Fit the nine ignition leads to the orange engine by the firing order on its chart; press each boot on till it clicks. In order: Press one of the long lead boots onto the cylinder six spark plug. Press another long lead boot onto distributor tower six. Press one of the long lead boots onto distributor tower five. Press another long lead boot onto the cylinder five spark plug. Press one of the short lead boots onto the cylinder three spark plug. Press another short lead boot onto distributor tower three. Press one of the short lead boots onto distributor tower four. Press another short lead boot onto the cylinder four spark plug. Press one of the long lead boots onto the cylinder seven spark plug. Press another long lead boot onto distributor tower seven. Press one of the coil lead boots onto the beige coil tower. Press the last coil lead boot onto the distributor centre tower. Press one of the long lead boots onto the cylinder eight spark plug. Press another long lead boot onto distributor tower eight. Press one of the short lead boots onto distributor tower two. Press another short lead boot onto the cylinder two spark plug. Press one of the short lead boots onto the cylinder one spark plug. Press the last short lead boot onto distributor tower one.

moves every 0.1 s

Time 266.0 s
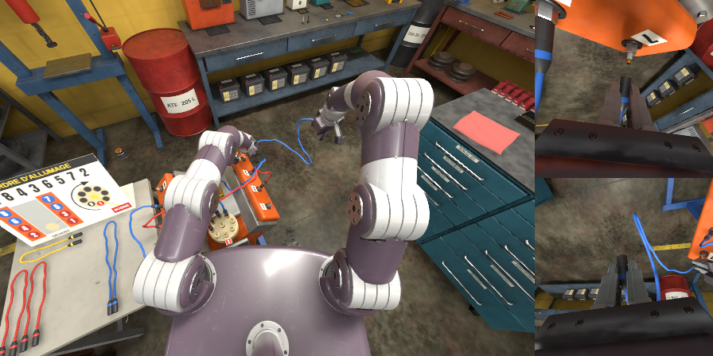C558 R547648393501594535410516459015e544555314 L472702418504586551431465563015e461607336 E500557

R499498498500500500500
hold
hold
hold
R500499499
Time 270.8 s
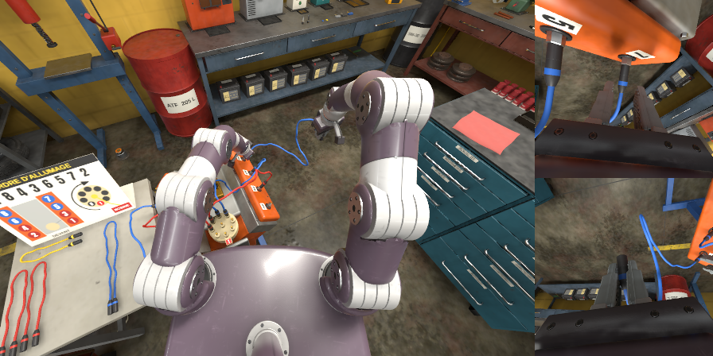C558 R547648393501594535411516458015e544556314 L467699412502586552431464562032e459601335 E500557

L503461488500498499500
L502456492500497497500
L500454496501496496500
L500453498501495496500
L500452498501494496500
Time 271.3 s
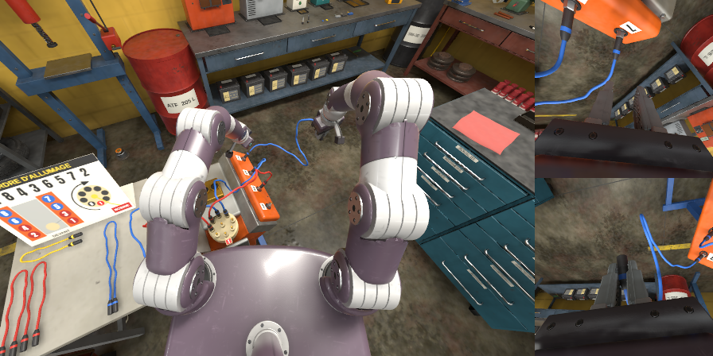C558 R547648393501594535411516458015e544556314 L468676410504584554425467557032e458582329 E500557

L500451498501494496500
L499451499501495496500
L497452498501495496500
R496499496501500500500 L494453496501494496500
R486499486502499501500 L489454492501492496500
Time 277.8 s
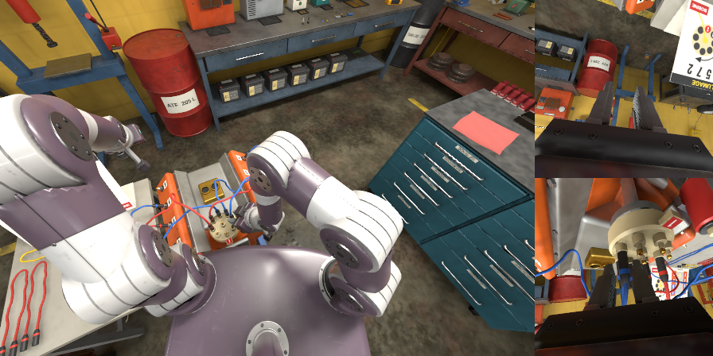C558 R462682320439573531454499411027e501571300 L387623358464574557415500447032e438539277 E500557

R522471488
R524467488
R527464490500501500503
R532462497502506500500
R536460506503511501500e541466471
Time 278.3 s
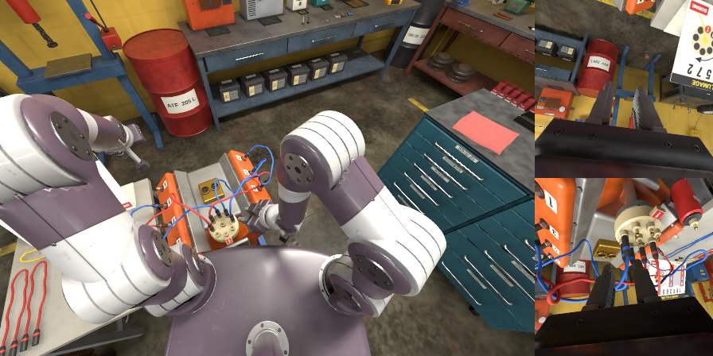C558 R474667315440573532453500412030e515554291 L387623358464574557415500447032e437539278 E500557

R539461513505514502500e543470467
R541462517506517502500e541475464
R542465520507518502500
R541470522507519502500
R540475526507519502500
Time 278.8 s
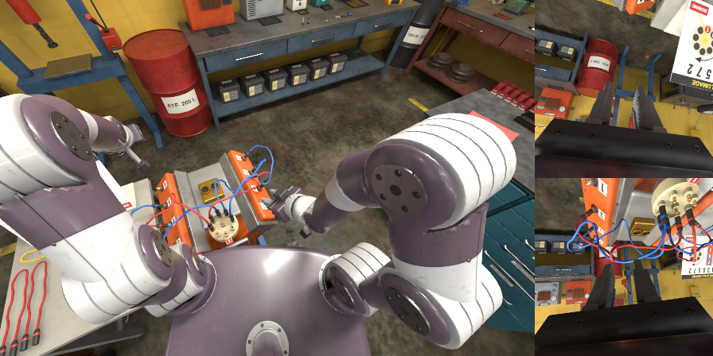C558 R497646325451566557428506431030e534542275 L387623358464574557415500447032e437539278 E500557

R540479530506520502500
R542484532504520501500
R544487534502521500500
R546489536502521500500
R547490538503521500500
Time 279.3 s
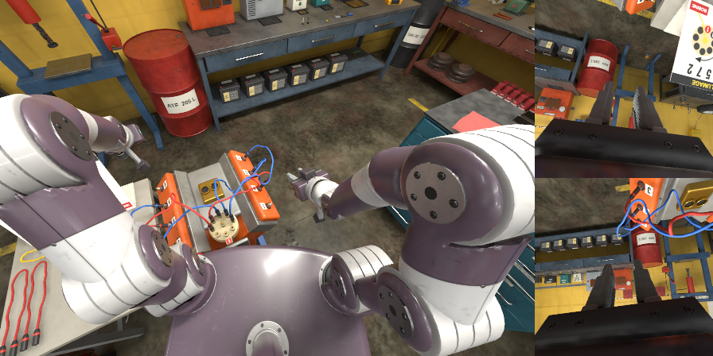C558 R519638342472561574409507460030e540540271 L387623358464574557415500447032e437539278 E500557

R548491539503520500500
R549491538503520500500
R551490536503519500500
R552489533503518500500
R555488527504518501500
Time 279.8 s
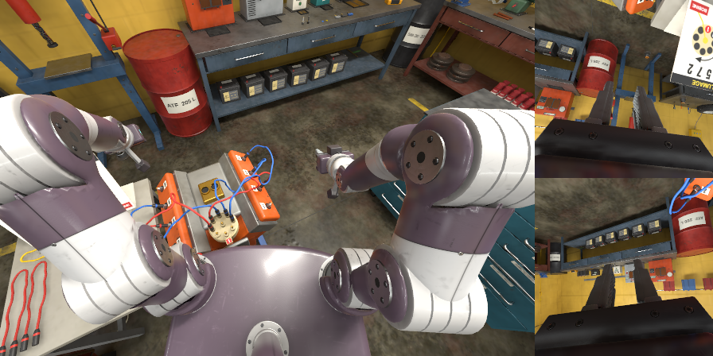C558 R544633361498557582401507492030e543541278 L387623358464574557415500447032e437539277 E500557

R558488519504519501500
R560488510503520501500
R561487503503520501500
R561487495503519501500
R561487489502519501500
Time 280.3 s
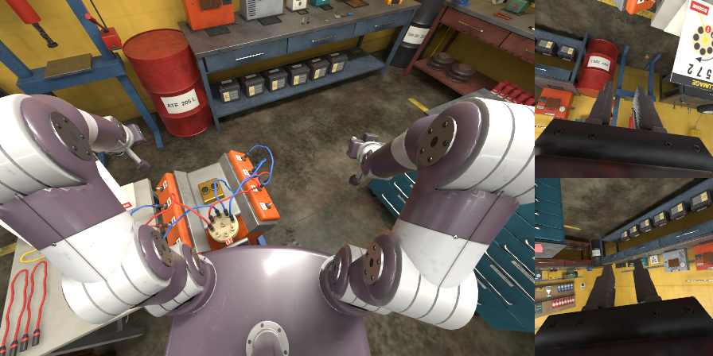C558 R572628366521553582403504522030e548541280 L387623358464574557415500447032e437539277 E500557

R560487486502519501500
R557487485502518501500
R548489487502515500500
R536492490502512500500
R520496494
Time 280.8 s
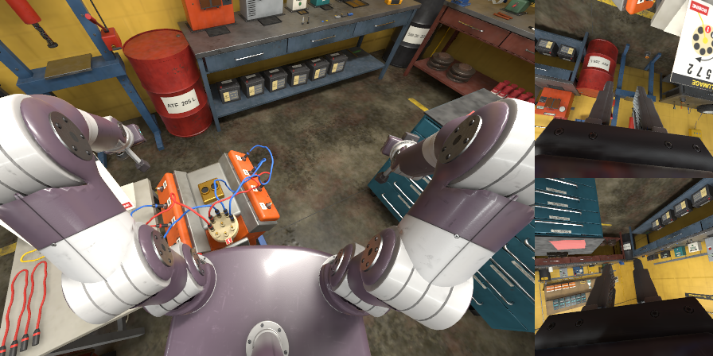C558 R599622360542551575413501549030e552540278 L387623358464574557415500447032e437539278 E500557

R507498497501503500500
hold
hold
R501499499
hold
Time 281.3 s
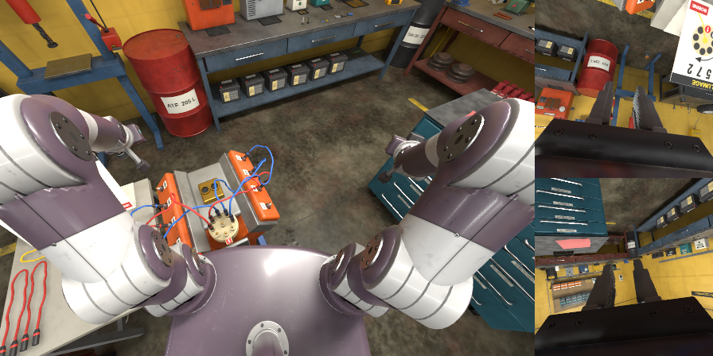C558 R603622359545551573415500553030e553540278 L387623358464574557415500447032e437539278 E500557

B498501504
B493503515
B485507530
B476510544
B469513557
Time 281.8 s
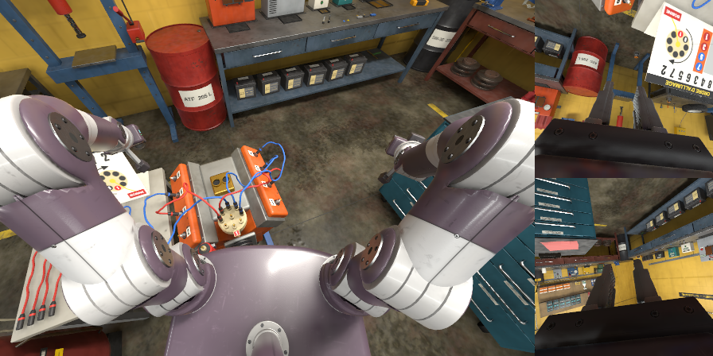C558 R602622358545551573415500553030e553540276 L387623357464574557415499447032e438539278 E500557

B465514566
B463515571
B462515571
B464514568
B468513561
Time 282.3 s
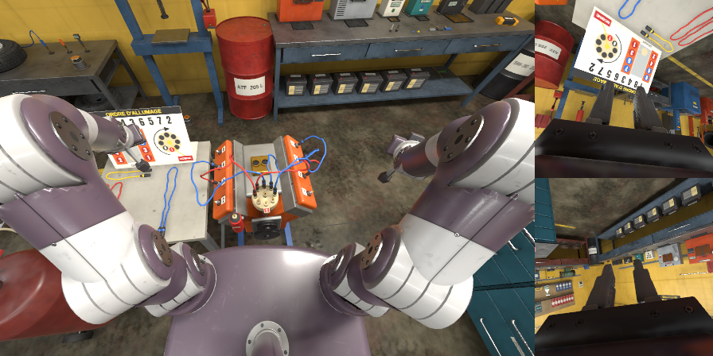C558 R603621359546551573415500553030e555540279 L387623358464574557415500447032e439539281 E500557

B474511551
B481508537
B489505522
B496503507
B500507498
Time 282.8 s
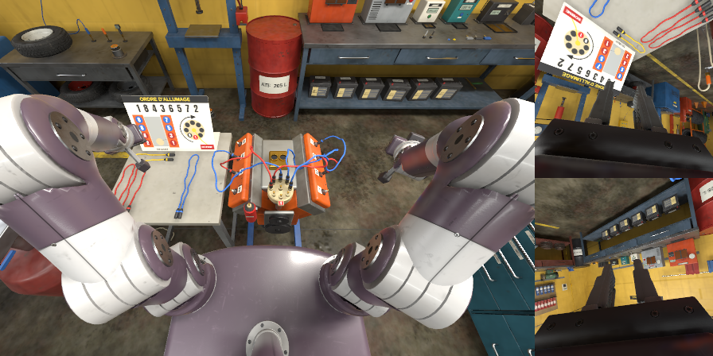C558 R603621359546551573415500553030e553540279 L387623358464574557415500447032e437539278 E500557

L501500503500499500500 B502515494
B502525491
B503533488
R493496498500500499500 B504541486
B504548484
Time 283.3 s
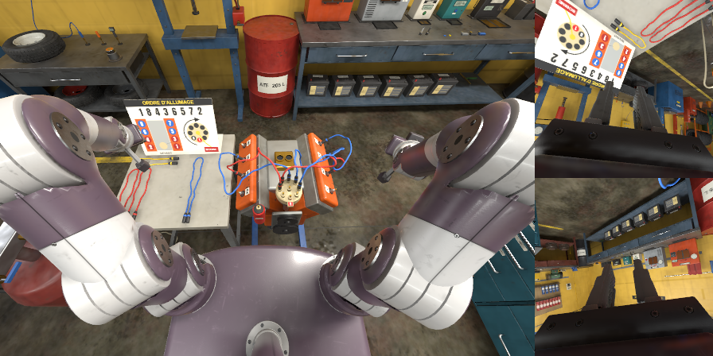C558 R602621359545551573415500553030e551540278 L386623358464574557416500446032e436539278 E500557

B504555482
B505560480
B506564478
B507567477
B507570477
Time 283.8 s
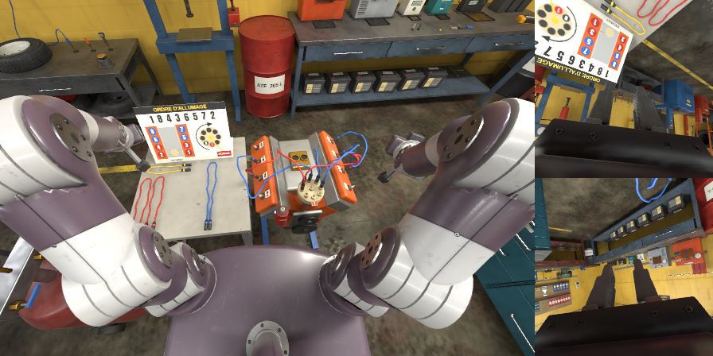C558 R603622359545551573415500553030e552540278 L387623358464574557416500446032e437539278 E500557

B507571476
B507571476
B507569477
B506567478
R501500499 B506563479
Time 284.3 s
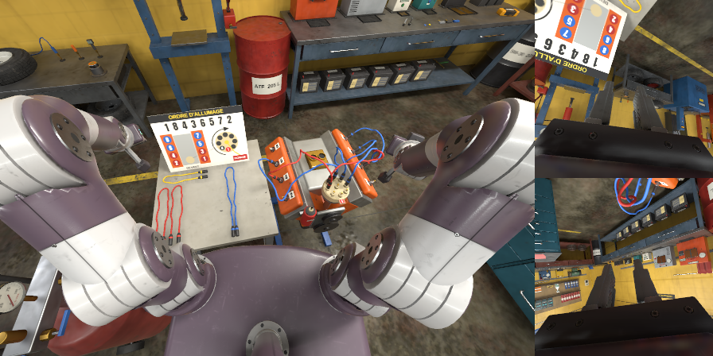C558 R603621359546551573415500553030e556540278 L387623358464574557416500446032e441539277 E500557

L502499499 B505559480
B505553482
B504547484
B503539487
B502531489
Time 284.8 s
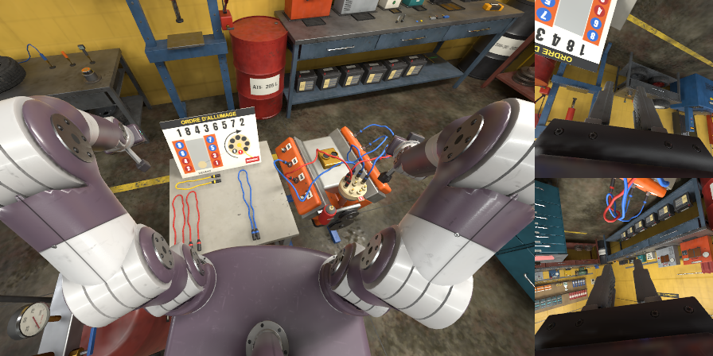C558 R603621359546551573415501553030e555540278 L387623358464574557416500446032e440539277 E500557

B502523492
B501514495
hold
hold
L504500499500500500524
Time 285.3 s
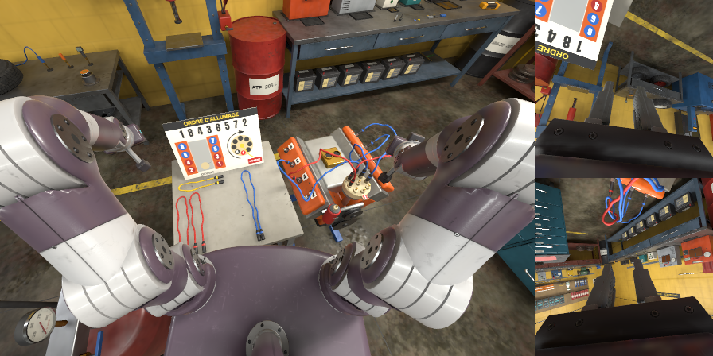C558 R603622359546551573415500553030e553540278 L387623358464574557416500446037e437539277 E500557

L506507502499498496500
L507516505497495491500
L510524508496493488500
L514529509496491486500
L517530509496490485500
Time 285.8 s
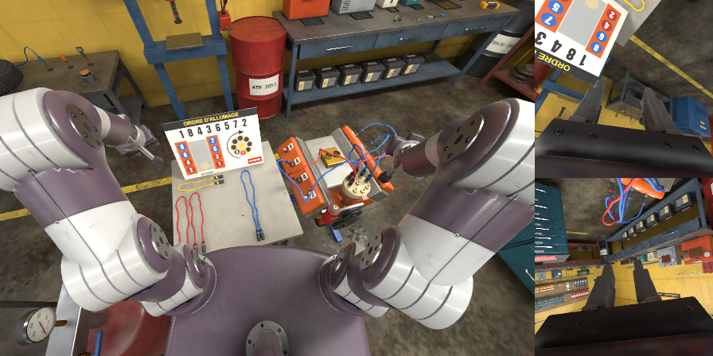C558 R603621359546551573415500553030e553540278 L393634362472583548424512436056e435542285 E500557

L518529509495490485500
L518529509495490485500
L517529509495490486500
L517529509495490486500
L517528509495489486500
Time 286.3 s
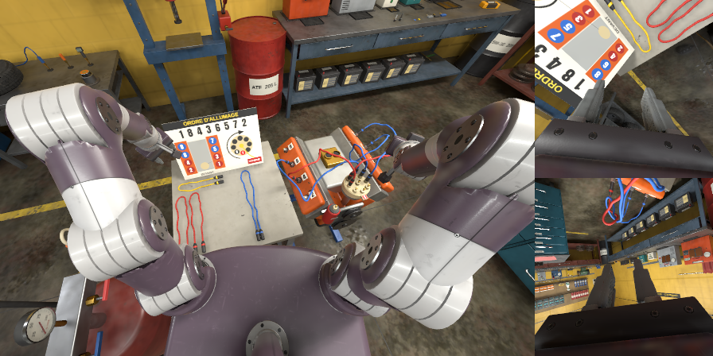C558 R603622359546551573415500553030e552540278 L401650367487593536443522421056e430549298 E500557

L517528509495489486500
L517528508495489486500
L516527508496489487500
L516527509496488487500
L517527509495488487500
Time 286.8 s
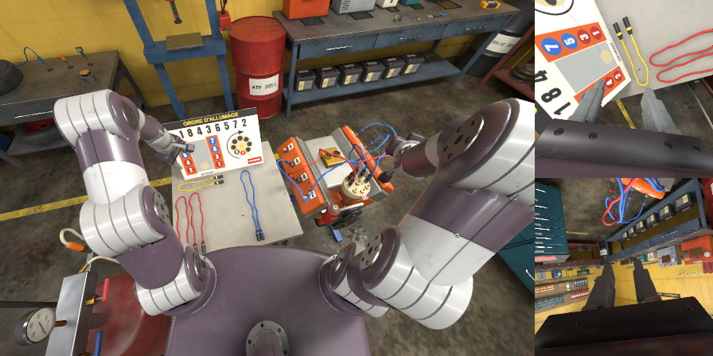C558 R603622359546551573415500553030e552540278 L409664372502596526465525410056e427559311 E500557

L517527509495488487500
L516527509495488487500
L515527508495488487500
L514527507495488487500
L513527506495488488500
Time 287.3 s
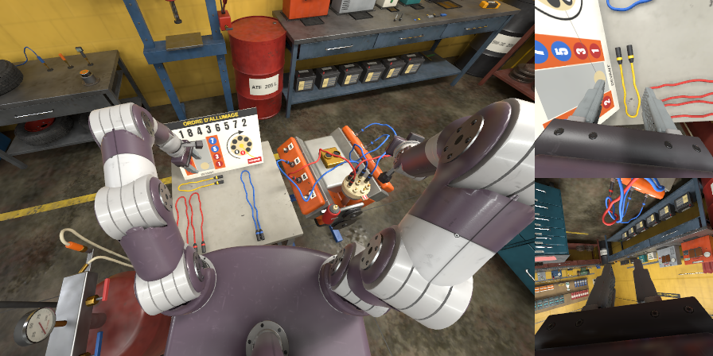C558 R603622359545551573415500553030e552540277 L419681377522596517494519402056e424573321 E500557

L511528505495487488500
L510528505495487488500
L509528503495487488500
L509528502495487488500
L508530501495488488500
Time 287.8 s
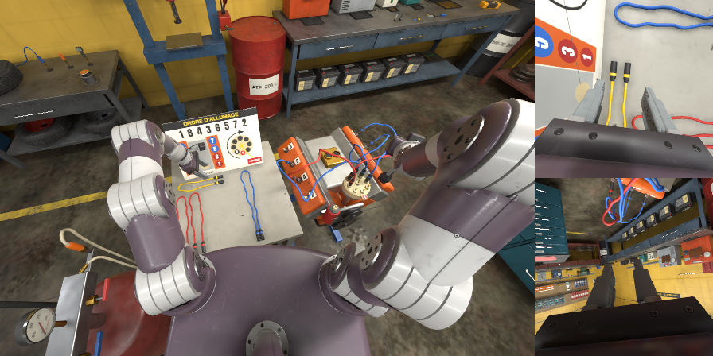C558 R603622359545551573415500553030e552540277 L424695379537592514518508402056e420590328 E500557

L508532501495489489500
L506531501497493493500
L504526500
L502515500
L501504499501500500500
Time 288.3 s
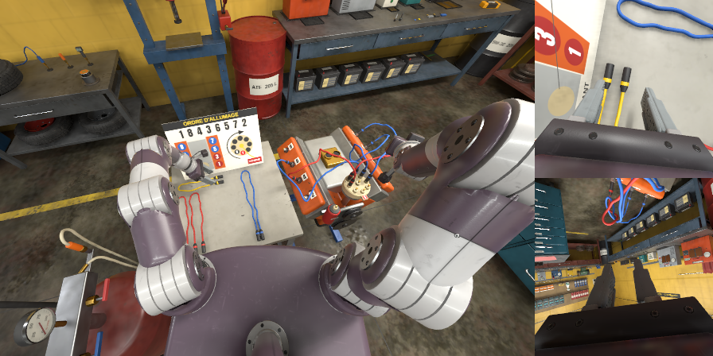C558 R603622359546551573415500553030e553540277 L427709380546588513529500404056e418605331 E500557

hold
L500498499500500500500
hold
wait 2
L500499499
L499499499
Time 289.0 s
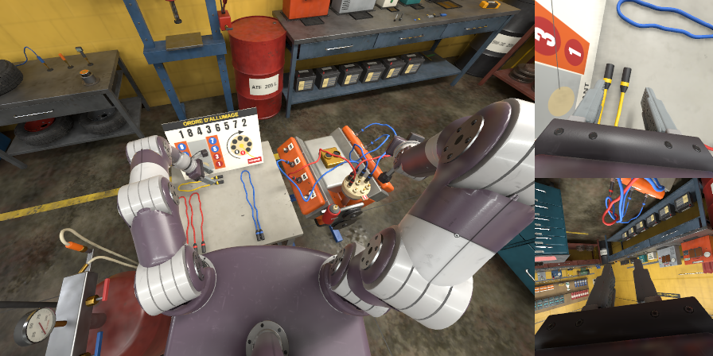C558 R603622359546551573415500553030e552540277 L427709380546588513529500404056e418605331 E500557

hold
hold
hold
L505510499501501497470
L509521498502502494500
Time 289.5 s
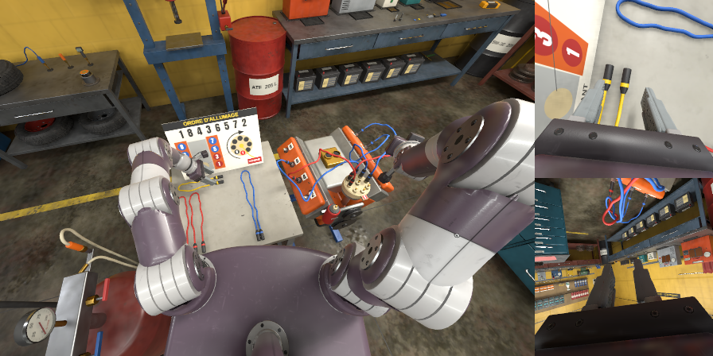C558 R603622359546551573415500553030e552540277 L428712380549586513527500404041e417607331 E500557

L511525498502501494500
L511522500502501495500
L511517501
L509513501
L505507500
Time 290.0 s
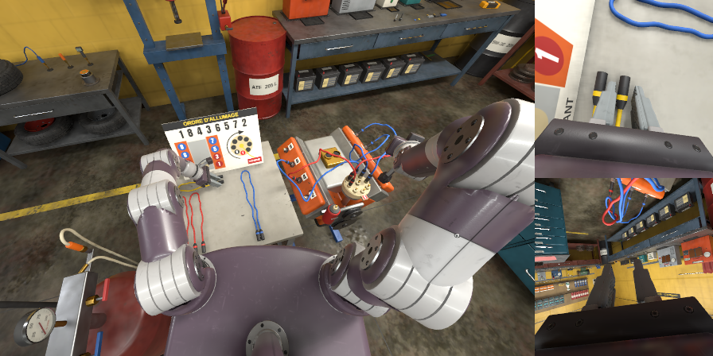C558 R603622359546551573415500553030e552540277 L433722381554583514526500403026e418620331 E500557

hold
L501500499
hold
L501500499500500500474
hold
hold
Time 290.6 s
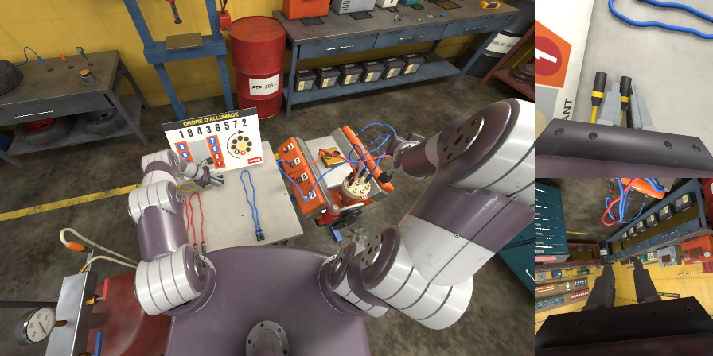C558 R603622359546551573415500553030e553540278 L433722381554583514526500403015e419620332 E500557

hold
hold
hold
hold
R493500499500498500520 L499487499
